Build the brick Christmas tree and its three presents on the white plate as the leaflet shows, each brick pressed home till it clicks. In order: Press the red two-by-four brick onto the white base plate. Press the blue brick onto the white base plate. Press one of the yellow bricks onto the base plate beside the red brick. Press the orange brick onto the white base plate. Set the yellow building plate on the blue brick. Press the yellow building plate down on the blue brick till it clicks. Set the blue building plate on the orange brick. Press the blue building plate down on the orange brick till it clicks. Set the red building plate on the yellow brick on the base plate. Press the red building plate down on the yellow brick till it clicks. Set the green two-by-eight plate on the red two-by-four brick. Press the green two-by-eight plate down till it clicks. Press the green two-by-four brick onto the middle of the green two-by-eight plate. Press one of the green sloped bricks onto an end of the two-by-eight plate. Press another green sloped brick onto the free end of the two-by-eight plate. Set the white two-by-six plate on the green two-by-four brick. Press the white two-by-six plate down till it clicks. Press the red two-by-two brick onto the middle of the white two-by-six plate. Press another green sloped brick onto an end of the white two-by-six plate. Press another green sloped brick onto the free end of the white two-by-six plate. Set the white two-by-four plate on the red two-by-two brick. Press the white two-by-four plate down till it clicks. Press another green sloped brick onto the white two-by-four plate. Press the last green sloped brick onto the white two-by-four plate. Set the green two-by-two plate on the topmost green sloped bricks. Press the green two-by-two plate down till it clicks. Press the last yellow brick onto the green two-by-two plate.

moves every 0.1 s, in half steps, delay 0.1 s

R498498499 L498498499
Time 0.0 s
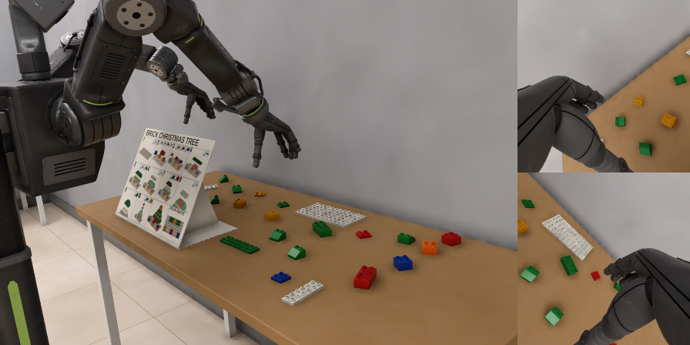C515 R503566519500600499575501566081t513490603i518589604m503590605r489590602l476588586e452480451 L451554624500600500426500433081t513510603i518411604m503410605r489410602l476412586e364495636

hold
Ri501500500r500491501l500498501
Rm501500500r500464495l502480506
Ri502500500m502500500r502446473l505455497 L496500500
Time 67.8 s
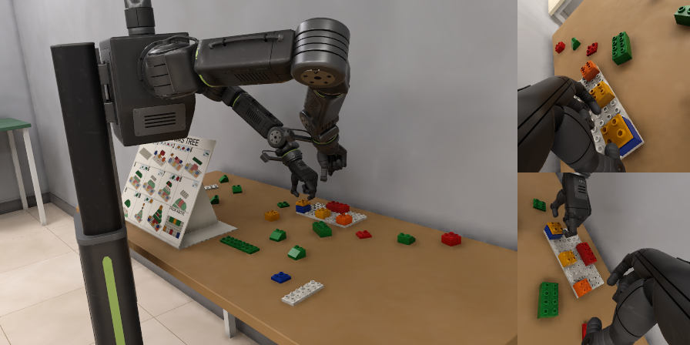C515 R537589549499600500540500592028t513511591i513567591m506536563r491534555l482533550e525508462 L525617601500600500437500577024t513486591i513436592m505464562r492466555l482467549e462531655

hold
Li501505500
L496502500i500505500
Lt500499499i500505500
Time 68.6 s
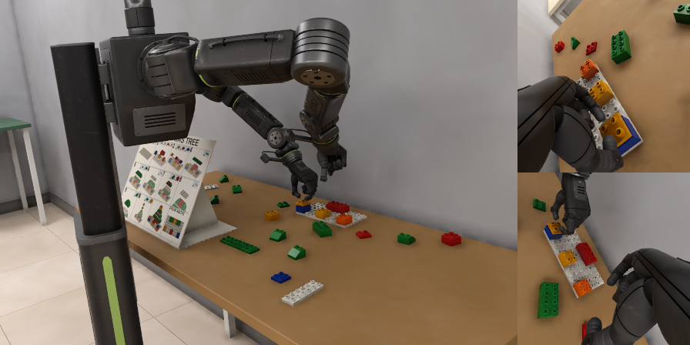C515 R537589549499600500540500592028t513511591i513567591m506536563r491534555l482533550e525508462 L525618601500600500437500577009t515478591i515448592m505464562r492466555l482467550e462531655

L498502498t500496500i500505500
L498502498t500496500i500505500
L498504500t500496500i501505500
L498506500t500497500i501505500
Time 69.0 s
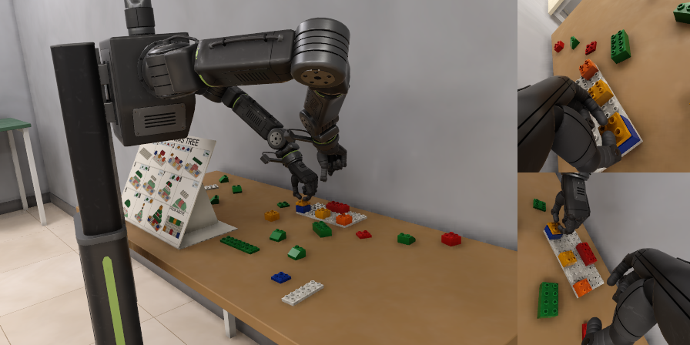C515 R537589549499600500540500592028t513511591i513567591m506536563r491534555l482533550e525508462 L525619601500600500437499577002t515473591i516454592m505464562r492466555l482467550e462532655

L498510500t500497500
L498514500t500496500
L496516500t500495500i500501500
L496520502
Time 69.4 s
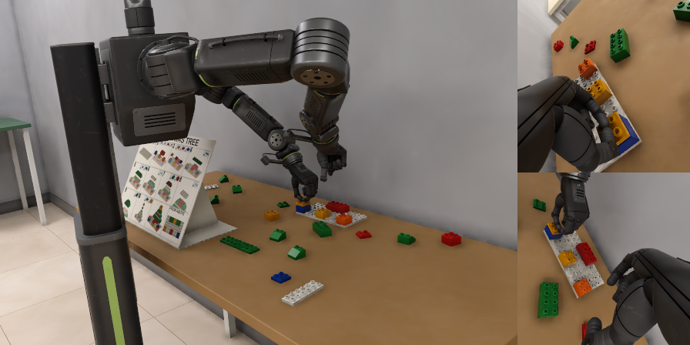C515 R537589549499600500540500592028t513511591i513567591m506536563r491534555l482533550e525508462 L525620600500600500437500577000t515469590i516458591m505464562r492466555l482467550e462533654

L496522502t499496500
L496520502500500500500t499496500
L496516502
L496510502
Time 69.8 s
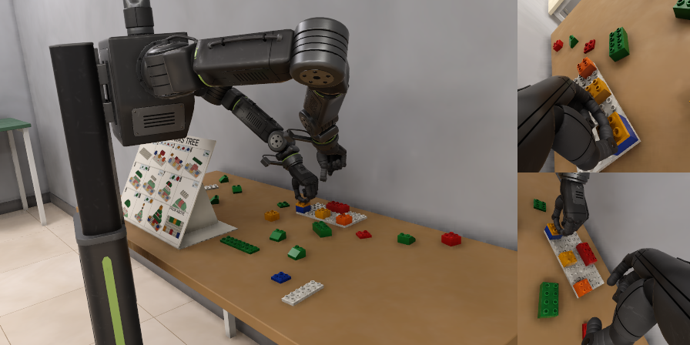C515 R537589549499600500540500592028t513511591i513567591m506536563r491534555l482533550e525508462 L525621601500600500437500577000t515467590i517458590m505464562r492466555l482467550e462534654

L496502502
L496494502t500496500
L496484502t500499499i500501500
L496474500t501493496i501506497m500500498r500500498l501500499
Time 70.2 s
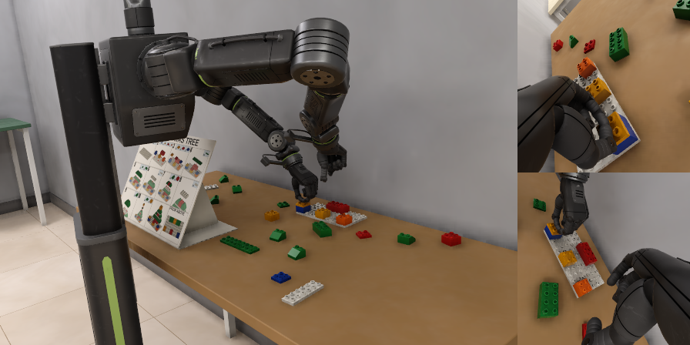C515 R537589549499600500540500592028t513511591i513567591m506536563r491534555l482533550e525508462 L525620601500600500437500577000t515466591i516457592m505464562r492466555l482467550e462533655

L496468500t502489493i502511493m500500497l501500498e504474506
L496472498t502488493i502511493r500500497e504478504
Lm500500497l501500498
Lt502488493i502511493m500500497r500500498l500500498
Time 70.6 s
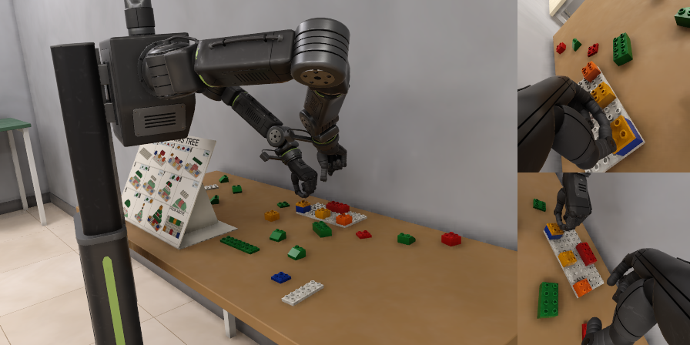C515 R537589549499600500540500592028t513511591i513567591m506536563r491534555l482533550e525508462 L525616601500600500437500577000t514466590i516458591m505464559r492466553l483467548e462530656

Lr500500498l500500498
Lm500500497r500500498l500500498
Lt501492496i501507496r500500498l500500498
R494496500 L498494500t501495497i501503497
R482488497500494498500 L498464500500498500500t500502499i500496499m500500501r499500500l500500501
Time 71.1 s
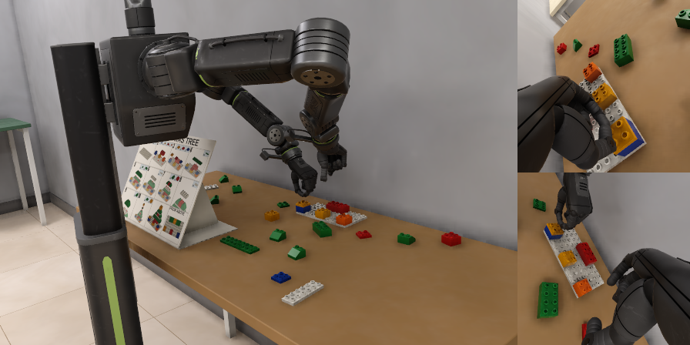C515 R537589549499600500540500592028t513511591i513567591m506536563r491534555l482533550e525508462 L525616601500600500437500577000t514466591i517458591m505464555r492467550l482467545e462529656

R466482490500486498500e487504475 L496430506500496500500t499513501i498484501m500500505r500500503l501501502
R440498463500468500500e469522446 L482400527500488498500t498522501i497477501m500501506l500500504e491464518
R422522430500452500500e448540423 L469392554500482500500t498521501i497478501m500500505r500501503e439426551
R415538405500436500500e435542410 L455424592500476500500t499513499m500499503r500500502
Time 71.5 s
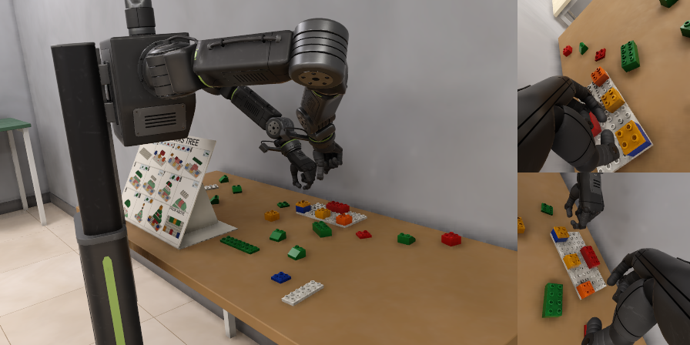C515 R532588546500600500531500595028t513511591i513567591m506536563r491534555l482533550e521511456 L524606603500600500434500575016t513481592i515440592m505464560r492467552l482467548e458522660

R420540395500426500500e429534412 L445466619500476500500t500505499i499495499m500499502r500500502l500500502
R428538398500422500500e432528426 L449500619500482500500
R435534400500420500500e435526438 L458512606i499501500
R438536398502418502500 L474510571r500499501
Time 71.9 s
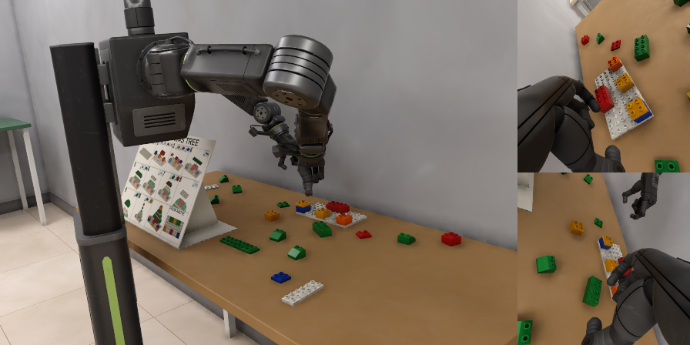C515 R520594530501600499493501600028t513511591i513567591m506536563r491534555l482533550e510516442 L517600619501600500426500567029t513489591i513432591m505463562r492467555l482467550e444518668

R438538392502418502500 L486506537500498500500
R436544384502426502500 L493502514
R439552380502436502500
R442566387500450502500
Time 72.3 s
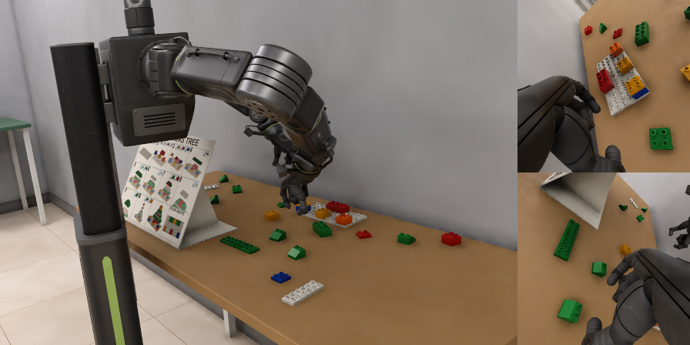C515 R510600514501600500453500588028t513511591i513567591m506536563r491534555l482533550e500518435 L515601626501600500425500566028t513489590i513433592m505463563r492466555l482467550e440518669

R448578399500464502500
R460584422500476500500
R473582446498486500500
R486560469
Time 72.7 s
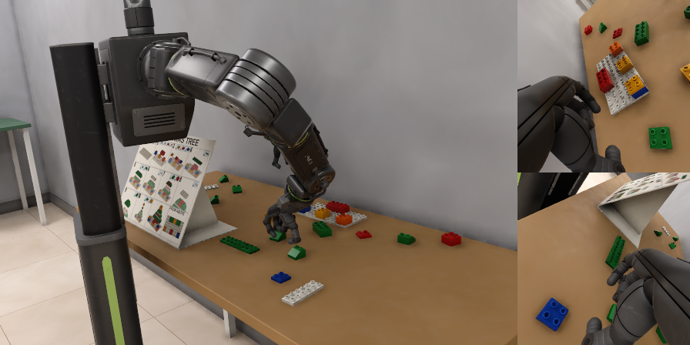C515 R503612499500600501437499578028t513511591i513567591m506536563r491534555l482533550e497520433 L514601626501600500425500566028t513489590i513433592m505463563r492466555l482467550e440518669

hold
hold
hold
hold
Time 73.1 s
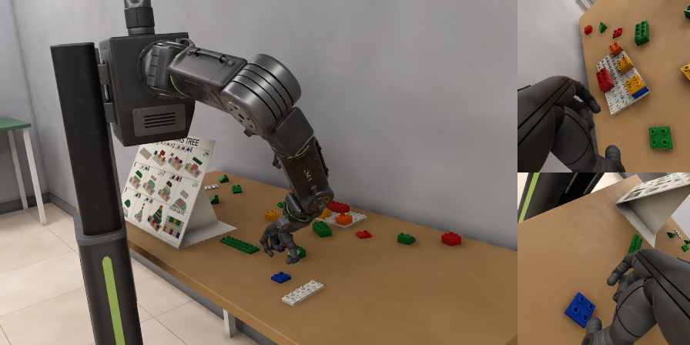C515 R502618496500600500435500576028t513511591i513567591m506536563r491534555l482533550e498521434 L514601626500600500425500566028t513489590i513433592m505463563r492466555l482467550e440518669

hold
R498494500500486500500
R500490502500470500500
R502486502500450500500
R504484502500436500500
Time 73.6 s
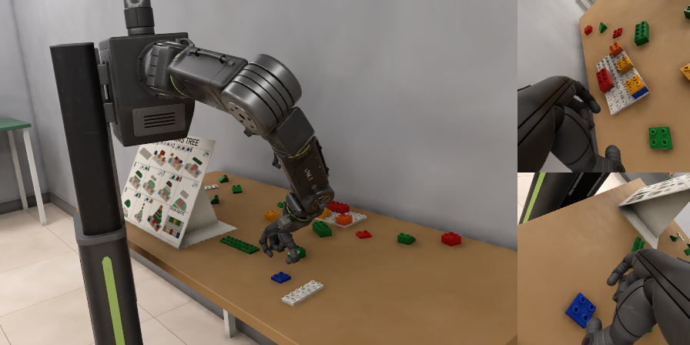C515 R502617496500600500429500570028t513511591i513567591m506536563r491534555l482533550e500521435 L514601626500600500425500566028t513489590i513433592m505463563r492466555l482467550e440518669

R504484502500426500500
R504486500498422500500
R504488500498420500500
R502492500498418500500
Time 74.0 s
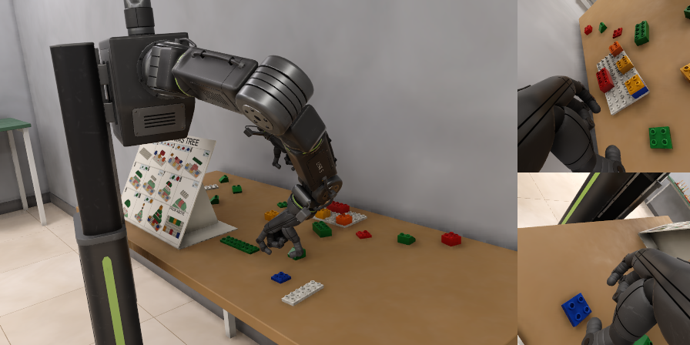C515 R503615496500600501408500538028t513511591i513567591m506536563r491534555l482533550e506522440 L514601626500600500425500566028t513489590i513433592m505463563r492466555l482467550e440518669

R500498502498418500500
R496504502498418500500
R496508502498418500500e549512557
R494508500498418500500e547508557
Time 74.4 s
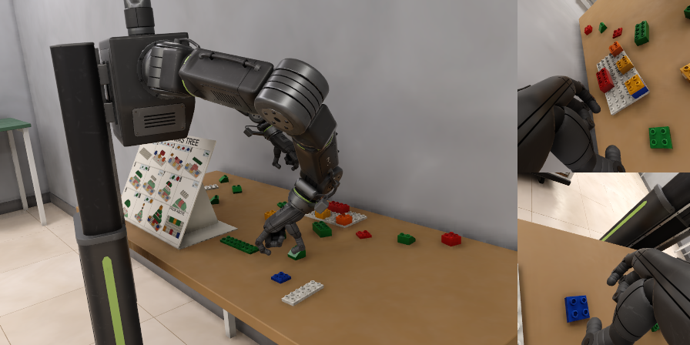C515 R503615496500600500400500495028t513511591i513567591m506536563r491534555l482533550e513524447 L514601626500600500425500566028t513489590i513433592m505463563r492466555l482467550e440518669

R494510500498420500500
R494510500498424500500
R494512500498436500500
R494510500500450500500
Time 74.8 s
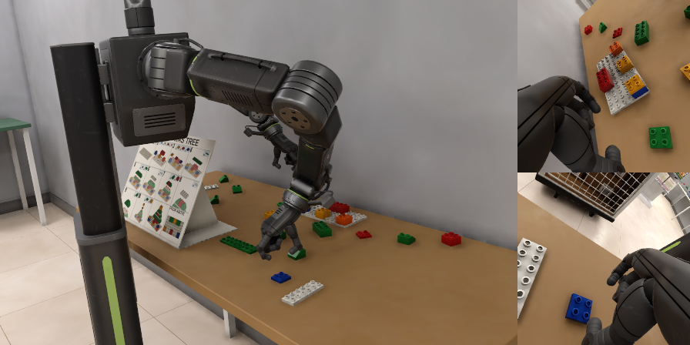C515 R502617496500600500411500454028t513511591i513567591m506536563r491534555l482533550e519526455 L514601626500600500425500566028t513489590i513433592m505463563r492466555l482467550e440518669

R496508500500468500500
hold
hold
hold
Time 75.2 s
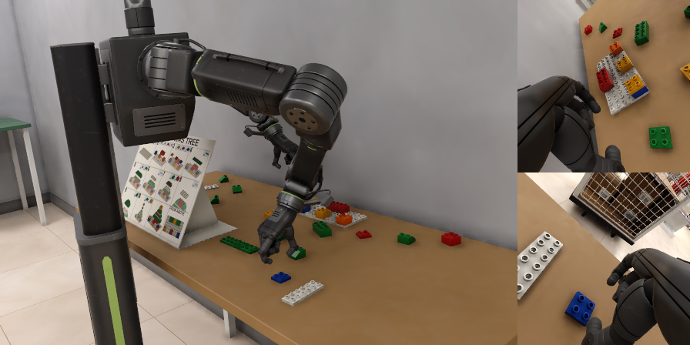C515 R502618496499600500421499439028t513511591i513567591m506536563r491534555l482533550e520527458 L514601626501600500425500566028t513489590i513433592m505463563r492466555l482467550e440518669

hold
R498520498
R498538498500500498500
R496550498
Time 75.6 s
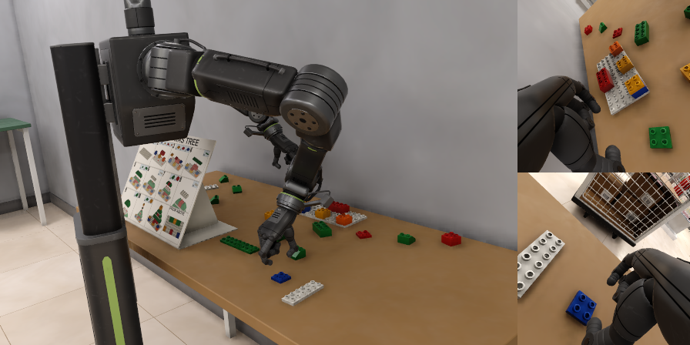C515 R502620496500600500421500439028t513511591i513567591m506536563r491534555l482533550e521528459 L514601626501600500425500566028t513489590i513433592m505463563r492466555l482467550e440518669

R496550498
R498542498
R498534500
R498526500
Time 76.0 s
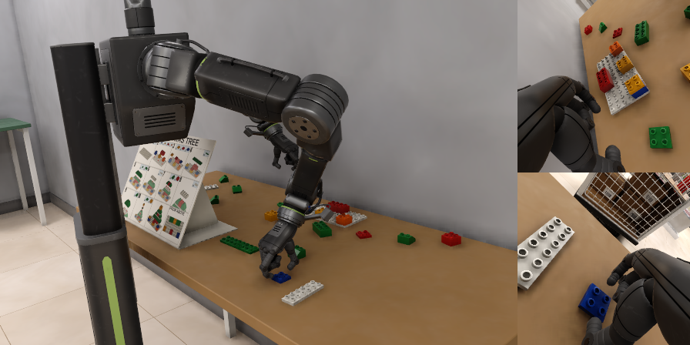C515 R502627496500600500421500439028t513511591i513567591m506536563r491534555l482533550e521532462 L514601626500600500425500566028t513489590i513433592m505463563r492466555l482467550e440518669

R498520500
hold
hold
hold
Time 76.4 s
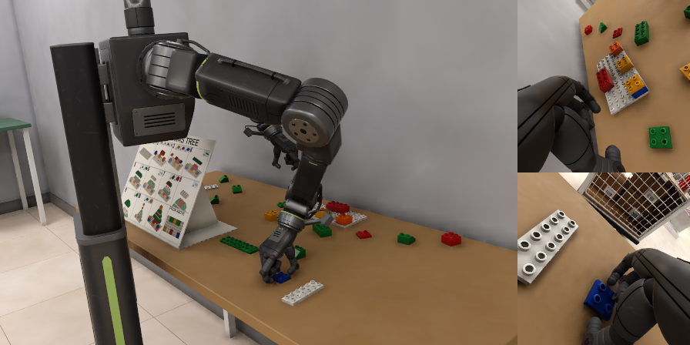C515 R501629496500600500421500439028t513511591i513567591m506536563r491534555l482533550e521533462 L514601626501600500425500566028t513489590i513433592m505463563r492466555l482467550e440518669

Ri500501501
hold
Rt499500500
Rt500503500i500498501
Rt500505500i500496501
hold
Ri500495501
Rt500503500i500495501
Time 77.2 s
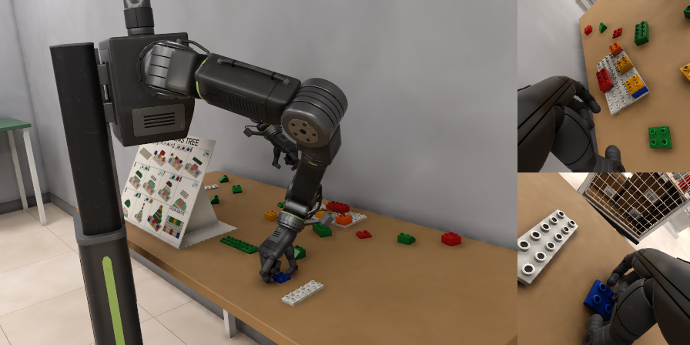C515 R501629496500600500421500439023t513515590i513565591m506536563r491534555l482533550e521533462 L514601626501600500425500566028t513489590i513433592m505463563r492466555l482467550e440519669

hold
Rt500497500i500496501
Ri500496501
Ri500496501
Ri500496501
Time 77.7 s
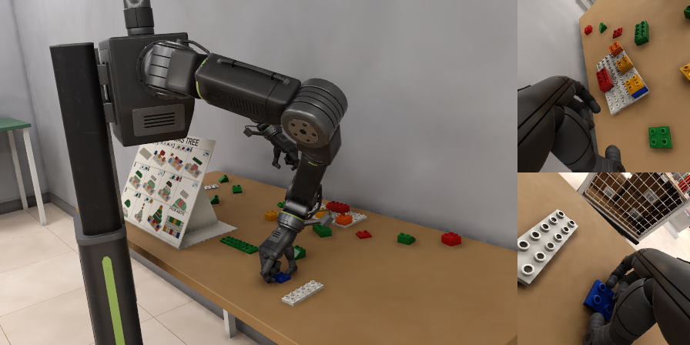C515 R501629496500600499421500439020t513515590i514560590m506536563r491534555l482533550e521533462 L514601626501600500425500566028t513489590i513433592m505463563r492466555l482467550e440519669

Ri500496501
Ri500496501
Rt500500501i500499500
Rt501506500i501496499m500500498r500500498l501500498
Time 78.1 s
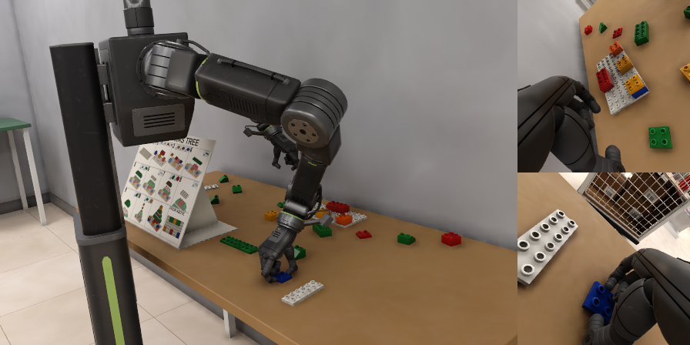C515 R501629496500600500421500439019t513514590i514556591m506536562r491534555l482533550e521533462 L514601626501600500425500566028t513489590i513433592m505463563r492466555l482467550e440519669

Rt501511498i501492497m500500497
Rt501511498i502491497r500500497
Rt501511497i502487495m500500497l501500498
R498504498t501511497m500500497r500500498
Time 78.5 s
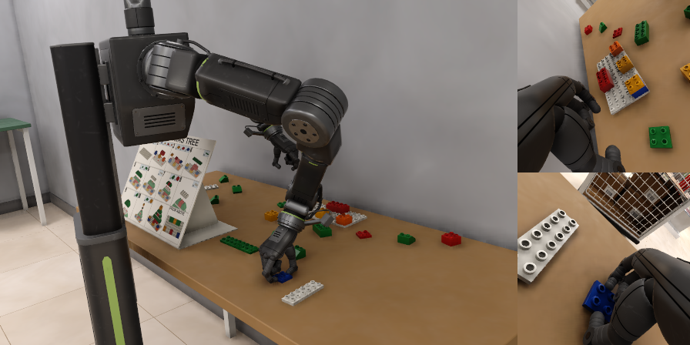C515 R502629496500600500421500439017t514517590i515557591m506536560r492534553l482533548e521533462 L514601626500600500425500566028t513489590i513433592m505463563r492466555l482467550e440518669

Rr500500498l501500498
Ri502487495m500500497r500500498l500500498
hold
Rm500500497r500500498l500500498
hold
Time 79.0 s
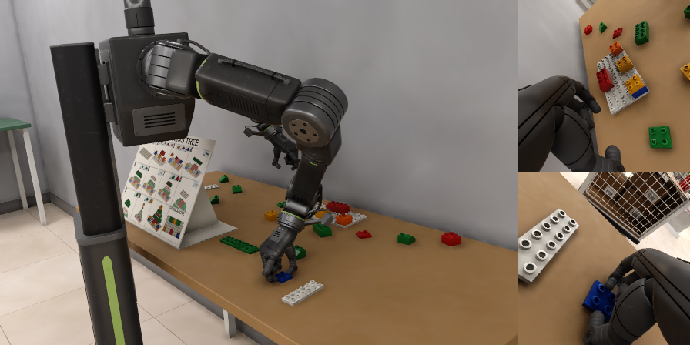C515 R502629496500600500421500439017t514518591i514557591m506536555r492533550l482533545e521533462 L514601626501600500425500566028t513489590i513433592m505463563r492466555l482467550e440518669

hold
Rm500501499r500501498l500501499
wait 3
R498502498
R498496498
R498486498
R498478498
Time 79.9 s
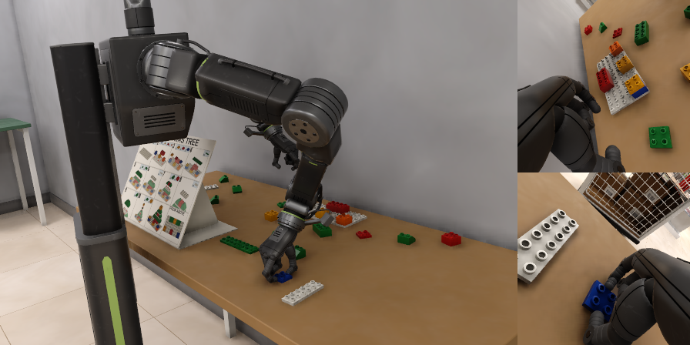C515 R502629496500600500421500439017t514518591i514557591m506537553r492534548l482534543e521533462 L514601626500600500425500566028t513489590i513433592m505463563r492466555l482467550e440519669

R498468498
R498460498e501476490
R498454500
R496464500
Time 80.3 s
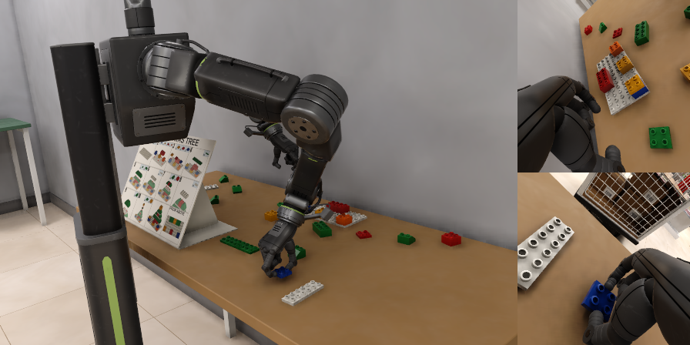C515 R502624496500600500421500439017t514518591i514557591m506537553r492534548l482534543e521530460 L514601626501600500425500566028t513489590i513433592m505463563r492466555l482467550e440518669

R498478498
hold
hold
hold
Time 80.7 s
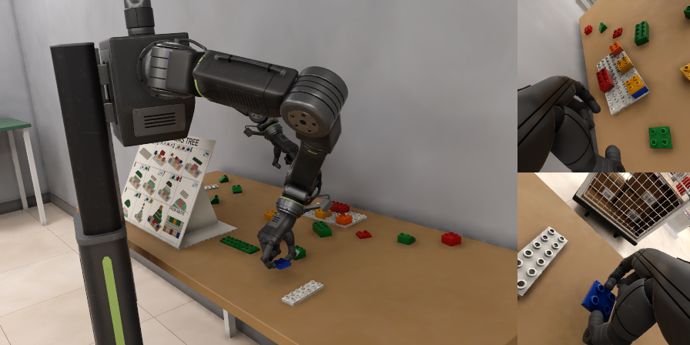C515 R502621496500600500421500439017t514518591i514557591m506537553r492534548l482534543e521528459 L514601626500600500425500566028t513489590i513433592m505463563r492466555l482467550e440518669

hold
R502470502500512500500
R506440504500528500500
R513418511500550500500
R521414515500566500500
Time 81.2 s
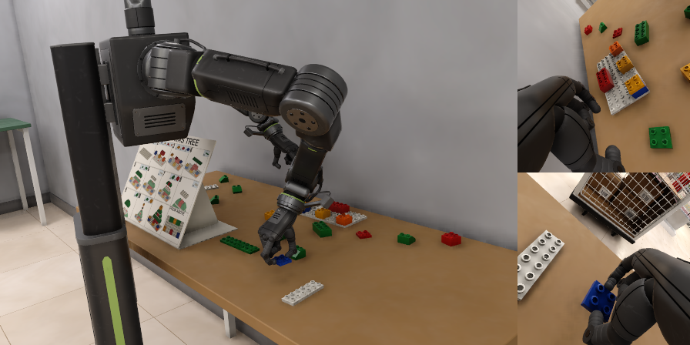C515 R502616497500600500416500445017t514518591i514557591m506537553r492534548l482534543e519525455 L514601626500600500425500566028t513489590i513433592m505463563r492466555l482467550e440518669

R529420522498578500500t499511495i502486494m500501499r500501499l500501499
R536430528498582500500
R544440535500584500500e480472471
R548448539500584500500
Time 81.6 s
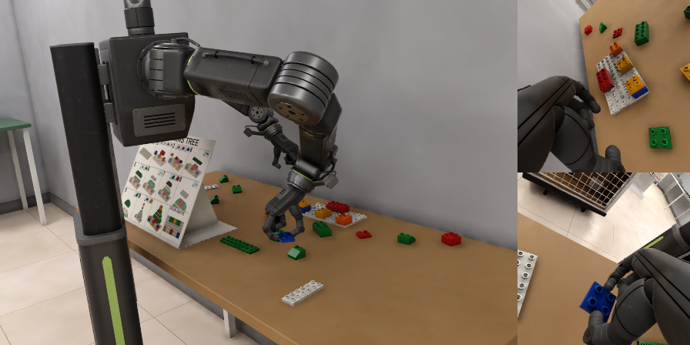C515 R507604500501600499402500482017t513518592i514557592m506538552r492535547l482535543e514520448 L514601626500600500425500566028t513489590i513433592m505463563r492466555l482467550e440518669

R550456543500584500500
R552462545500584500500
R551470549500584500500
R553476551500586500500
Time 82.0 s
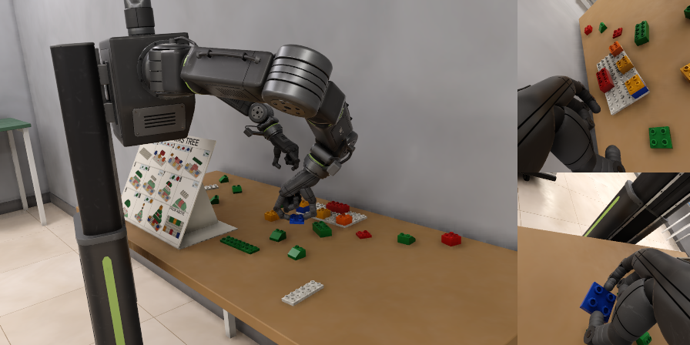C515 R515597507500600498404501526017t513518592i514557592m506538552r492535547l482535543e512518445 L514601626500600500425500566028t513489590i513433592m505463563r492466555l482467550e440518669

R551482553500584500500
R551486555500584500500e502492500
R551490559502584498500
R551492561502584498500
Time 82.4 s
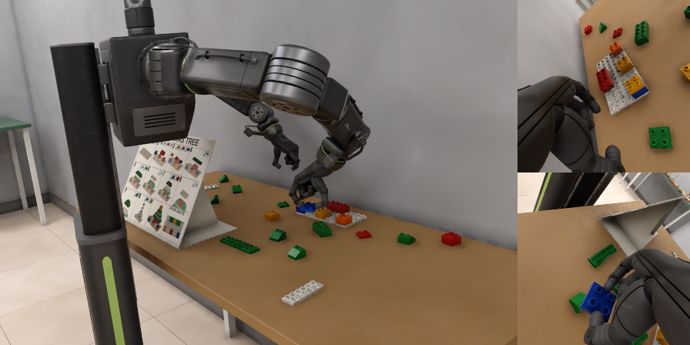C515 R523594515499600497425501566017t513518592i514557592m506538552r492535547l482535543e512517445 L514601626500600500425500566028t513489590i513433592m505463563r492466555l482467550e440519669

R550496565502584498500
R548500567502584500500
R548504571502584500500
R548508575502584500500e530492536
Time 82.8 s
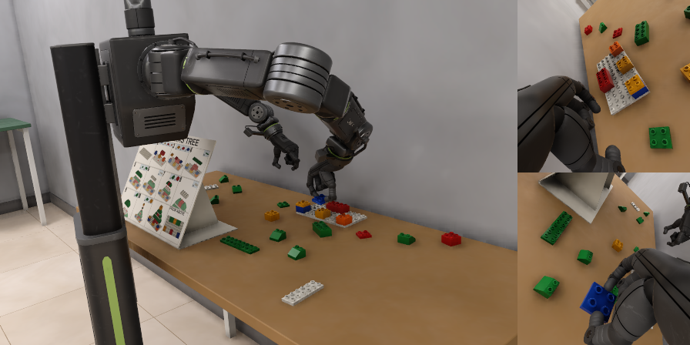C515 R531594525498600497461502592017t513518592i514557592m506538552r492535547l482535543e514517447 L514601626501600500425500566028t513489590i513433592m505463563r492466555l482467550e440519669

R548512579500584498500
R545516585500584498500
R541520590502584498500
R539524598504582498500
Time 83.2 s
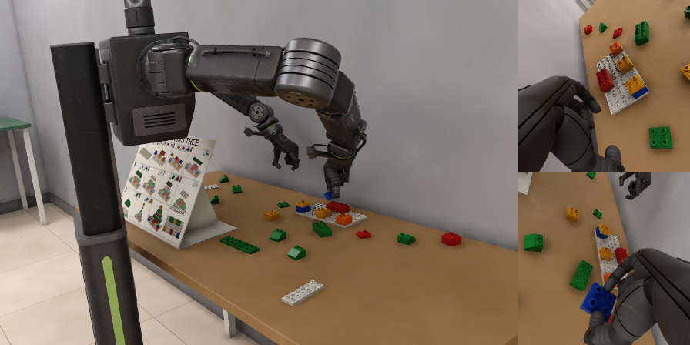C515 R539596537496600497506503600017t513518592i514557592m506538552r492535547l482535543e521515456 L514601626500600500425500566028t513489590i513433592m505463563r492466555l482467550e440518669

R534530604504580498500
R534536608506578498500
R530546608506576496500
R526554606504570496500
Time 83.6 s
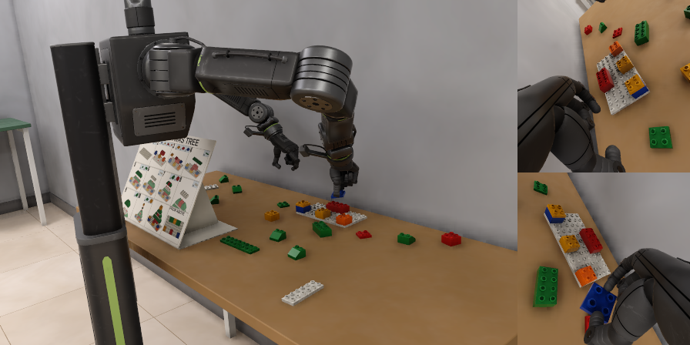C515 R545602552495600498546504589017t513518592i514557592m506538552r492535547l482535543e526524468 L514601626500600500425500566028t513489590i513433592m505463563r492466555l482467550e440518669

R517564595504562496500
R510570581502550496500e503582592
R503572558502534496500e496568576
R500568538502520496500
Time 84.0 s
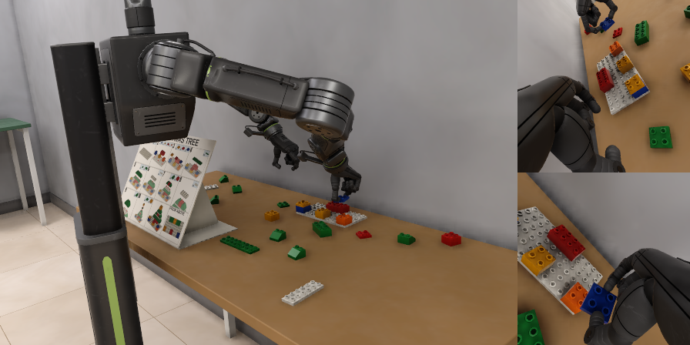C515 R549612566495600501572503569017t513518592i514557592m506538552r492535547l482535543e527537482 L514601626501600500425500566028t513489590i513433592m505463563r492466555l482467550e440518669

R497548520
hold
hold
R498504500
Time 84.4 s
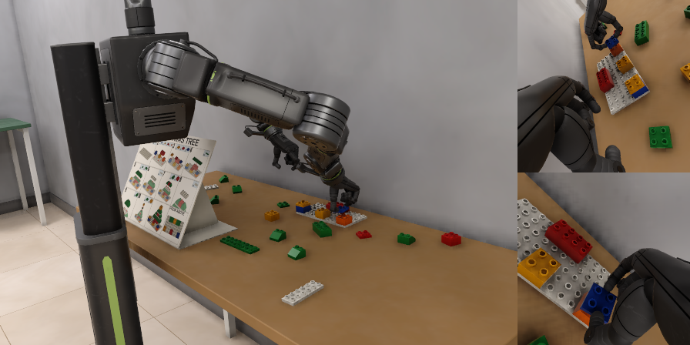C515 R549619570496600502576502565017t513518592i514557592m506538552r492535547l482535543e526542486 L514601626501600500425500566028t513489590i513433592m505463563r492466555l482467550e440518669

hold
hold
R500500498506502508500
R502502496509506519500
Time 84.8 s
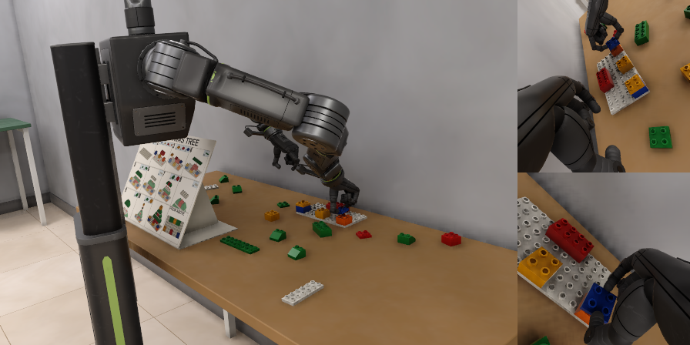C515 R549619570497600502576501565017t513518592i514557592m506538552r492535547l482535543e526542486 L514601626501600500425500566028t513489590i513433592m505463563r492466555l482467550e440518669

R506504492513508525500
R506504492515508527500
R508506494511506521500
R506506496
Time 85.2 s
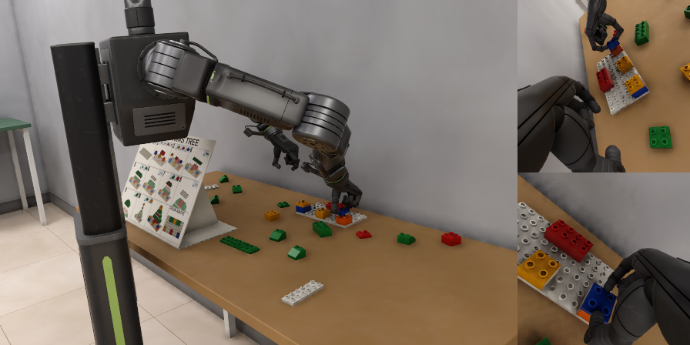C515 R549620569484598508578507562017t513518592i514557592m506538552r492535547l482535543e526541484 L514601626501600500425500566028t513489590i513433592m505463563r492466555l482467550e440518669

R506508498
R504508498
R504508498
R504506498
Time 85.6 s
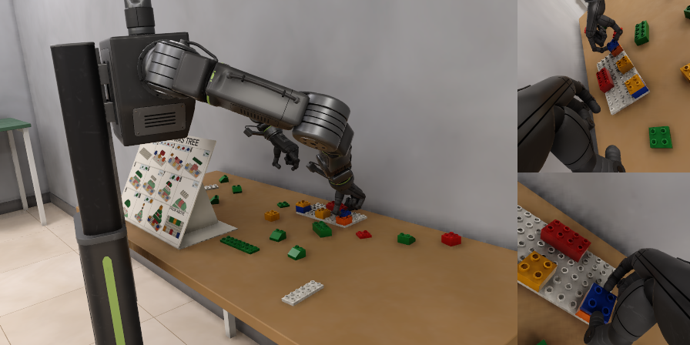C515 R550622569481598510578509562017t513518592i514557592m506538552r492535547l482535543e526542485 L514601626501600500425500566028t513489590i513433592m505463563r492466555l482467550e440518669

R502506498
R500506498
hold
hold
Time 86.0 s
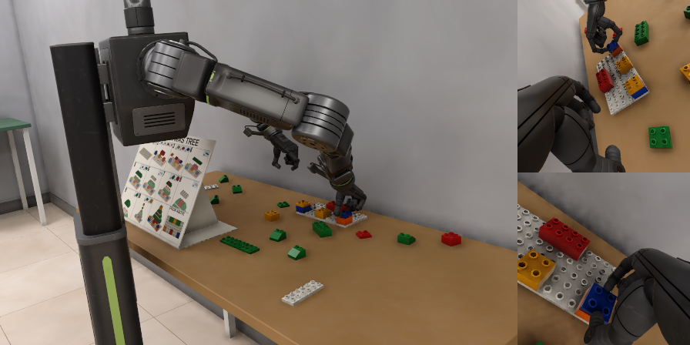C515 R551622569481598511578509562017t513518591i514557592m506538552r492535547l482535543e526542485 L514601626501600500425500566028t513489590i513433592m505463563r492466555l482467550e440518669

R500502498t500508496i502490496r500501500
R500500498t500503499i501496499
R500498498t500499500i500501500r500499500
R498496498498500496500t500498500r500499500
R496488500487498477500t499497500i499502500
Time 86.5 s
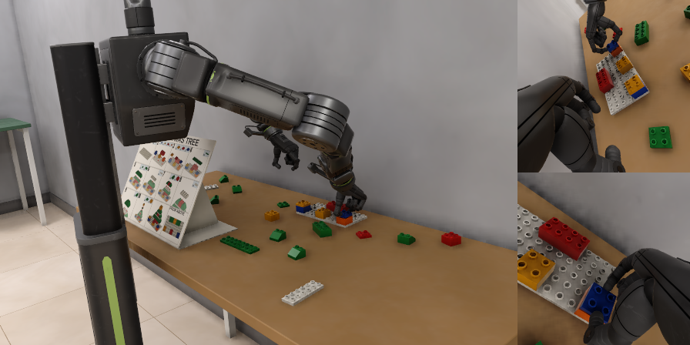C515 R551622569481598510578509562018t513517591i514558592m506538552r492535547l482535543e526542485 L514601626500600500425500566028t513489590i513433592m505463563r492466555l482467550e440518669

R494478500478496461500t499497500i499503500
R494472502480496461500t499495500i499507500m500499502r500500501l500500501
R496474502t500498499m500499505r500499503l501498502
Rt501500499m500498506l500499504
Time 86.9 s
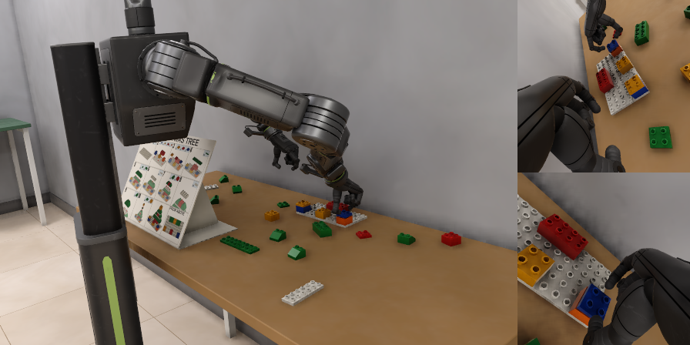C515 R551619569498600500578501563025t512512591i513564592m506537554r492535548l482534543e526542486 L514601626501600500425500566028t513489590i513433592m505463563r492466555l482467550e440518669

Rm500499506r500499506l500499503
Rm500500505
Rl501499504
Rm500500502
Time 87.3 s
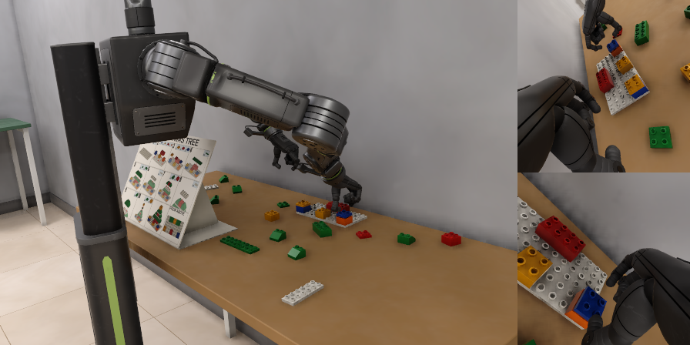C515 R551618569500600500578500563025t513514590i513565592m506537561r492533554l482533547e526542486 L514601626500600500425500566028t513489590i513433592m505463563r492466555l482467550e440518669

Rr500500501
Rt500502500i500497500r500500501
Rt501505500i501495500
R498498498502500500500i501495500
R498500498t500503500i501494500
